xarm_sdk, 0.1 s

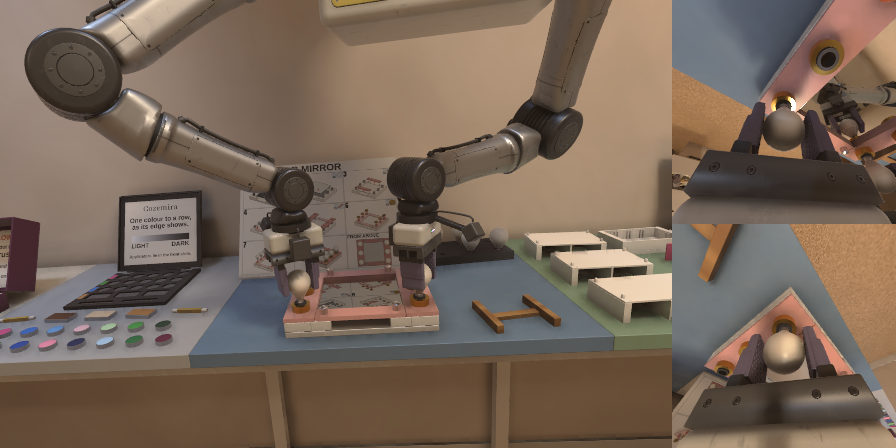R 23 34 90, 0 0 -100, -94 33 0, 45. L -13 247 89, 0 -1 -100, 59 -81 0, 45. Base. Camera -656 9 361, 94 23 -24, 22 -97 -8
right.set_servo_cartesian([22.9, 33.9, 89.6, -179.8, -0.1, -109.1])
right.set_gripper_position(404)
left.set_servo_cartesian([-13.2, 247.2, 89.0, 179.7, 0.2, 36.3])
left.set_gripper_position(405)
base.move(0.0, 0.0, 0.0)

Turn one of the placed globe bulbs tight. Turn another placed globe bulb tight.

right.set_servo_cartesian([23.0, 33.9, 89.8, -179.9, -0.1, -109.5])
right.set_gripper_position(370)
left.set_servo_cartesian([-13.2, 247.2, 89.0, 179.7, 0.2, 35.8])
left.set_gripper_position(373)
base.move(0.0, 0.2, 0.0)
